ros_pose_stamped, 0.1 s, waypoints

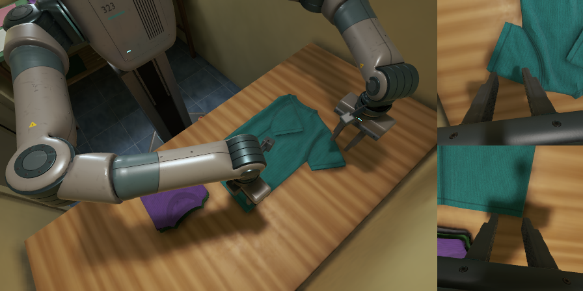R 676 -73 912, 0 0 -100, 100 -3 0, 40. L 759 270 912, -1 0 -100, -100 4 1, 40. Base. Camera 804 -192 1540, -43 23 -87, 64 76 -11
right_pose: {position: {x: 0.6760, y: -0.0731, z: 0.9118}, orientation: {x: -0.719, y: -0.695, z: 0.000, w: 0.000}}
right_gripper: {position: 0.0397}
left_pose: {position: {x: 0.7594, y: 0.2696, z: 0.9121}, orientation: {x: 0.694, y: -0.720, z: -0.005, w: 0.002}}
left_gripper: {position: 0.0404}
base: {forward: 0.0000, left: 0.0000, turn_left: 0.000}

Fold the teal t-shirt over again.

right_pose: {position: {x: 0.6815, y: -0.0750, z: 0.8727}, orientation: {x: -0.718, y: -0.696, z: -0.001, w: -0.003}}
left_pose: {position: {x: 0.7754, y: 0.2647, z: 0.8747}, orientation: {x: 0.694, y: -0.720, z: -0.002, w: 0.000}}
base: {forward: -0.0007, left: -0.0001, turn_left: 0.000}
